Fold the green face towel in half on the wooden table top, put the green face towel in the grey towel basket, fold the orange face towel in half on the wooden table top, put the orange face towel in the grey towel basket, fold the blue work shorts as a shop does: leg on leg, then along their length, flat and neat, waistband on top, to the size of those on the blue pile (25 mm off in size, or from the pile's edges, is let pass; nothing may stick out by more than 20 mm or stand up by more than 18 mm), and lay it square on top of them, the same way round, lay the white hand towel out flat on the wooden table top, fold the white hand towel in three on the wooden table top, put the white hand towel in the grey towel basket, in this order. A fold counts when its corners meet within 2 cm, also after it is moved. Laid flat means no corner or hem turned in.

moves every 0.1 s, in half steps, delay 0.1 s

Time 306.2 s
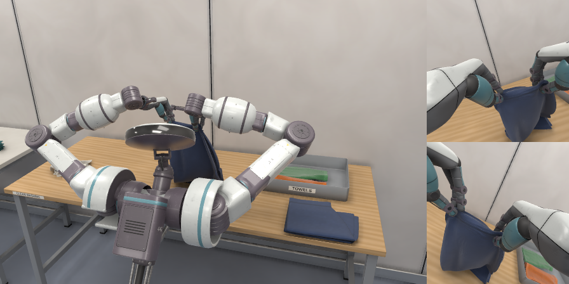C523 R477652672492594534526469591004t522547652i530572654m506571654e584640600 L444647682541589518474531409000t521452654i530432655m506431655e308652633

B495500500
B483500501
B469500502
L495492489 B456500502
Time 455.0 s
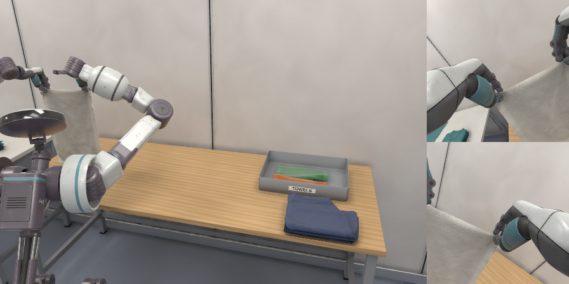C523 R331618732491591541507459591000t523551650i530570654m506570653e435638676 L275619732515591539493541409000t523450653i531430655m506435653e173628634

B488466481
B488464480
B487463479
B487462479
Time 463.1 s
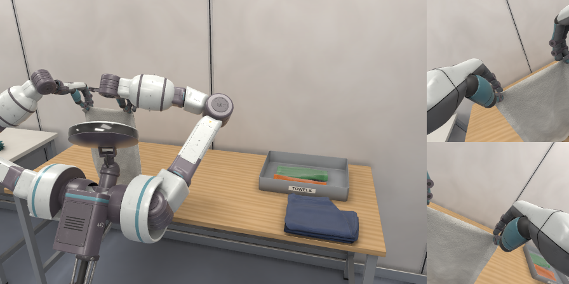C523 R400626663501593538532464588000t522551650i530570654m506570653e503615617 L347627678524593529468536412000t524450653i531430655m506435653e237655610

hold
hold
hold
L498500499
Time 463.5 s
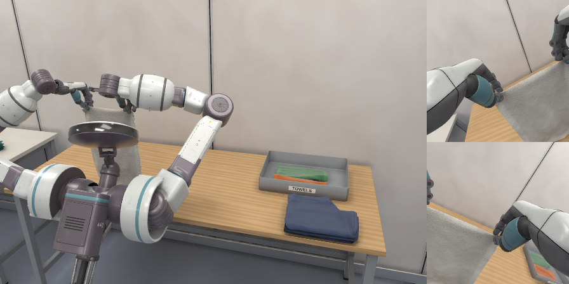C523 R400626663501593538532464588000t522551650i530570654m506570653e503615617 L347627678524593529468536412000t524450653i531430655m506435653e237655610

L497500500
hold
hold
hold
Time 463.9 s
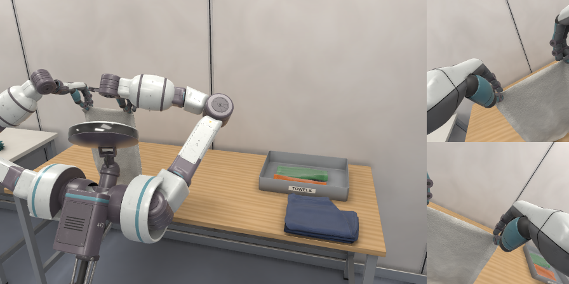C523 R400626663501593538532464588000t522551650i530570654m506570653e503615617 L346627678524593529468536412000t524450653i531430655m506435653e237655610

hold
hold
hold
hold
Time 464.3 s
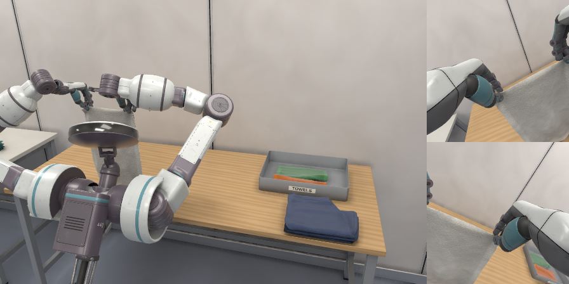C523 R400626663501593538532464588000t522551650i530570654m506570653e503615617 L346627678524593529468536412000t524450653i531430655m506435653e237655610

hold
hold
hold
hold
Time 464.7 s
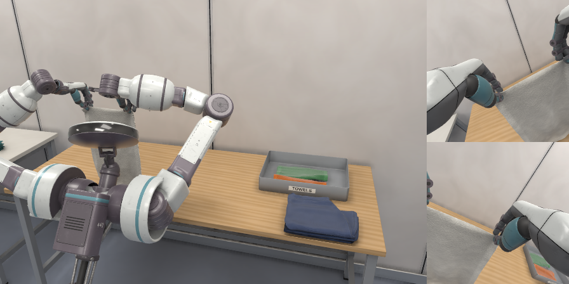C523 R400626663501593538532464588000t522551650i530570654m506570653e503615617 L346627678524593529468536412000t524450653i531430655m506435653e237655610

hold
hold
R501510506 L502510504
R503520512 L505520511
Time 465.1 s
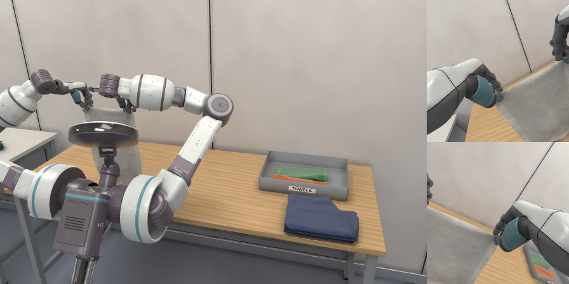C523 R400626663501593538532464588000t522551650i530570654m506570653e503615617 L346627678524593529468536412000t524450653i531430655m506435653e237655610

R506532522 L506532522
R508538530 L509538531
R510538537 L510538537
R512534538e516524505 L511534540
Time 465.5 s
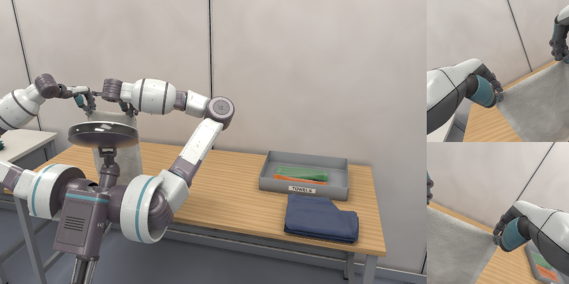C523 R401631667501593538532464588000t522551650i530570654m506570653e505619619 L348633682524593529468536412000t524450653i531430655m506435653e237657610

R514528542 L512528541
R513526544 L514526545
R514526545 L513524547
R514526545 L513526547500500500500
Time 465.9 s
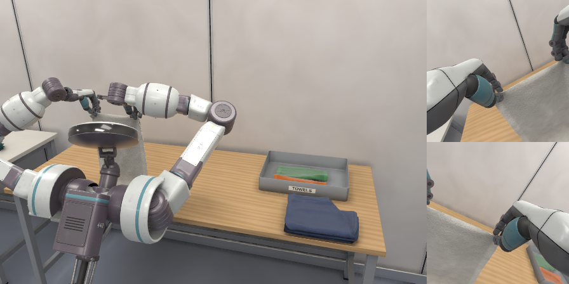C523 R404639677501593538532464588000t522551650i530570654m506570653e507624620 L351640692524593529468536412000t524450653i531430655m506435653e238658612

R513526547500500500500 L514528545
R514528545498500499500e509520504 L514526545500500503500e511498523
R513528544e506518505 L513528544
R513528544498500499500e508520506 L513528544
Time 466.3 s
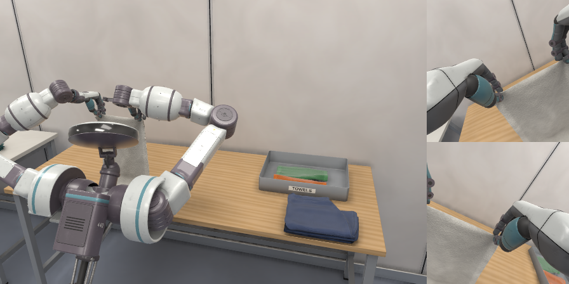C523 R407644687501593537532465588000t522551650i530570654m506570653e509629622 L353646702523593528468535412000t524450653i531430655m506435653e240657616

R511530543e507522508 L514528542500498500500
R512528541 L513530544499498502500
R512530541499500502500 L512532541
R512532541 L512530541
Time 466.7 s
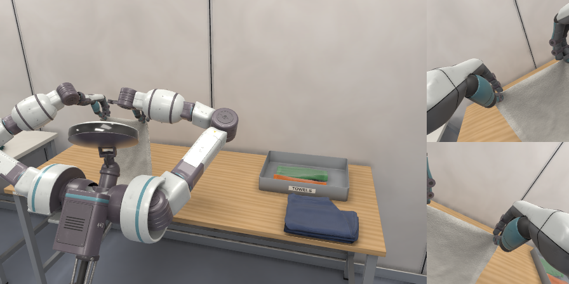C523 R409649695502593536532465588000t522551650i530570654m506570653e510633623 L355651709522594528468534411000t524450653i531430655m506435653e242656620

R512532541500500500500 L512530541
R512532541e504518505 L512532541
R512532541 L512534541
R512532541 L512532541
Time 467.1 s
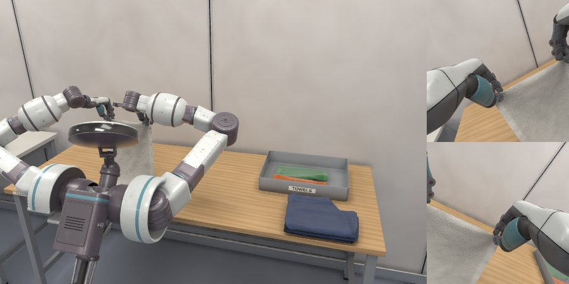C523 R412657705502594535532466589000t522551650i530570654m506570653e510639625 L358658719521594528468534411000t524450653i531430655m506435653e245655623

R513536539 L511532540e512510521
R512536538 L511534540e512512521
R511534540 L511536540e511506518
R511532540 L512534538
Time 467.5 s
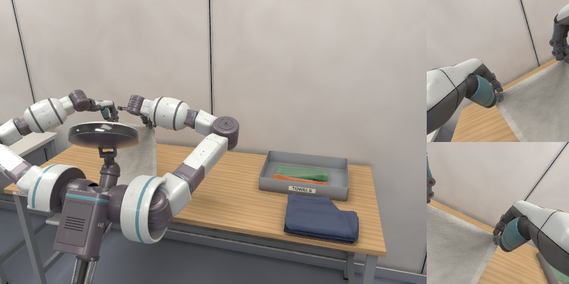C523 R414664713502594535532466589000t522551650i530570654m506570653e511644627 L361666728521594528468534411000t524450653i531430655m506435653e247656628

R512534538 L512534538
R512536538e502516504 L512534538
R510538537e501520506 L512536538
R510536537e501520506 L510538537
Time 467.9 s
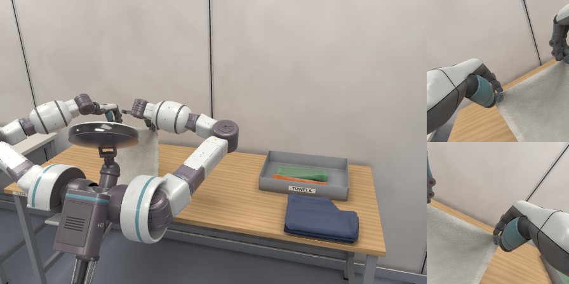C523 R417672721502594535532466589000t522551650i530570654m506570653e511648628 L363673736521594528468534411000t524450653i531430655m506435653e250656632

R511538535 L510538537
R510534537 L510536537
R511540535 L511538535502500501500
R510540537 L510538537
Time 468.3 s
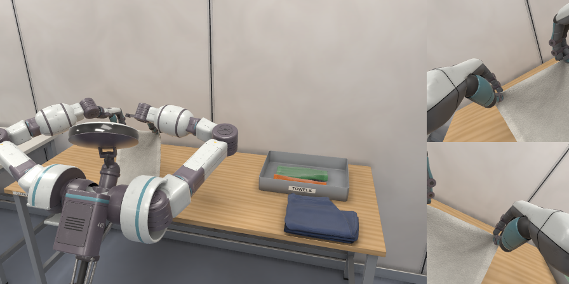C523 R419679729502594535532466589000t522551650i530570654m506570653e511653630 L365681743521594528468534411000t524450653i531430655m506435653e253657636

R511538535 L510538537
R510538534501500498500e495516506 L511538535
R511538535 L511538535
R510538534 L510540534
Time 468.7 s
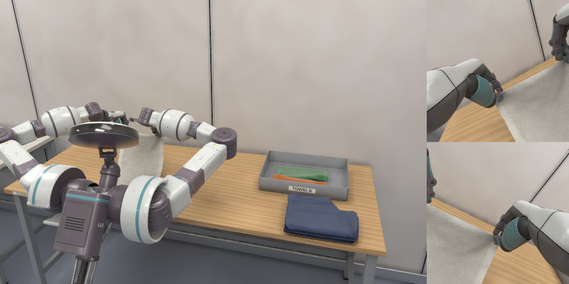C523 R421687737503594535532466588000t522551650i530570654m506570653e510658632 L368689751521594528468534412000t524450653i531430655m506435653e257657640

R511540535 L511538535
R510540534500500500500 L511540535e520516524
R510540534 L510540534502498501500e519512521
R508538536 L510540534e522512524
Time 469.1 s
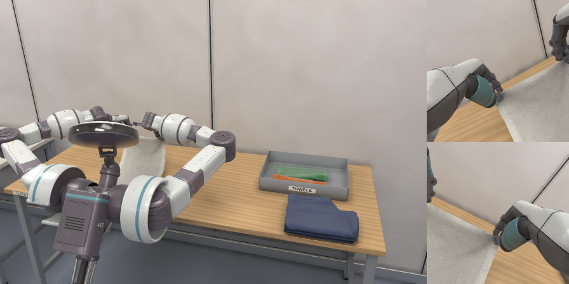C523 R423696744503594535532466589000t522551650i530570654m506570653e508662633 L370697759520594528468534411000t524450653i531430655m506435653e261659645

R510544534 L510540534
R511536535e489514509 L510538537
R511540533 L510540534
R511538533501502498500 L510540534
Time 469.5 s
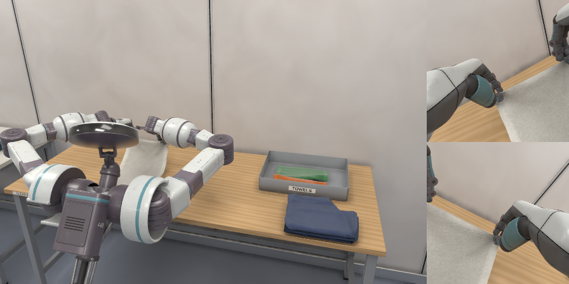C523 R425704751503594535532466589000t522551650i530570654m506570653e506667635 L372705766520594529468534411000t524450653i531430655m506435653e265661650

R508542533 L511540533502500501500
R510542534 L511540533
R510542534 L510542534
R511538533e487516508 L510540534
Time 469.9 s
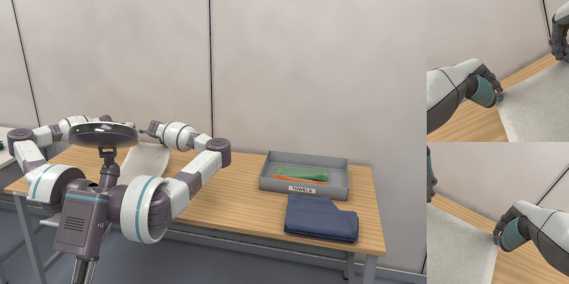C523 R427713758504594534532466588000t522551650i530570654m506570653e503672637 L374714773519594529468534412000t524450653i531430655m506435653e270663654

R509540531500500500500 L511540533
R508538533 L509540531e526520522
R508540530 L508536530502498501500e525524520
R508532526501500498500 L507534528
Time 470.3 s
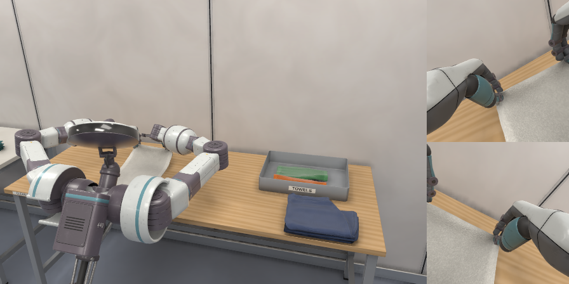C523 R429721765504594534532466589000t522551650i530570654m506570653e500676639 L376722780519594529468534412000t524450653i531430655m506435653e276666659

R506524519 L506524519
R503514512 L503516512
R501506506
R502502501
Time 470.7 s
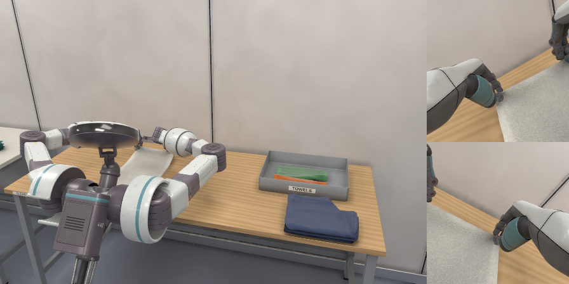C523 R430726769505594534532466589000t522551650i530570654m506570653e498679640 L377727784519594530468534412000t524450653i531430655m506435653e279669661

L500500500
hold
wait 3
R500502503 L500502503499500502500
R502506504 L499506504
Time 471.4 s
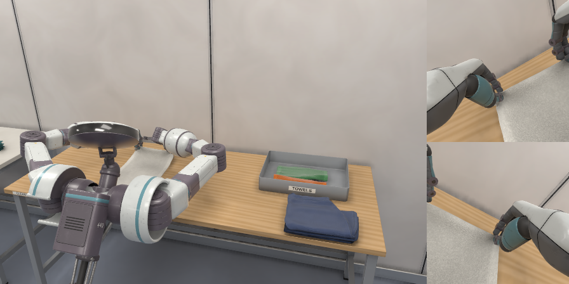C523 R430726769505594535532466588000t522551650i530570654m506570653e498679640 L377727784518594530468534412000t524450653i531430655m506435653e280669662

R501512506497500500500 L501512506
R501516506 L501516506497500500500
R501516506497500500500 L504516505
R502518504497500500500 L502516504497500500500
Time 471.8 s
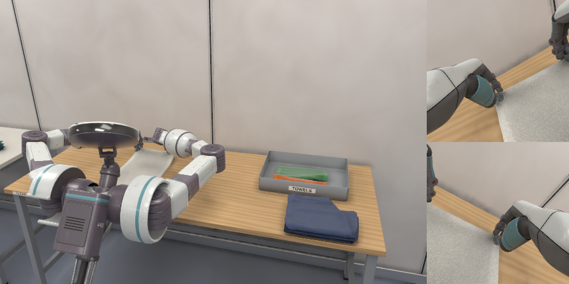C523 R430728770505594533532467589000t522551650i530570654m506570653e497681641 L377730785518594528468533411000t524450653i531430655m506435653e281669662

R500516503496500502500e497500500 L500516503496500502500
R500514500495500504500 L500514503493500502500
R500512500490500503500 L500514500490500503500
R500514497486500505500 L501516498486500505500
